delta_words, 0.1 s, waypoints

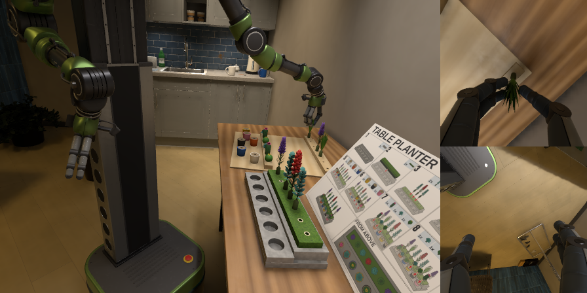R -367 334 584, -18 93 -31, 41 -22 -89, 126, tips 0 -75 146, 12 74 147, -12 74 147. L 486 346 1166, 0 100 0, 85 0 53, 18, tips 0 17 145, 12 -18 147, -12 -17 147. Base. Camera 453, 3 40 92, 100 -6 0

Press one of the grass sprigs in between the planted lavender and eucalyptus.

R right 0 tipaway 0i500500500m500500500 L right 1 up 23 tipaway 0 close 16t500477489i500519492m500519492 B500500500
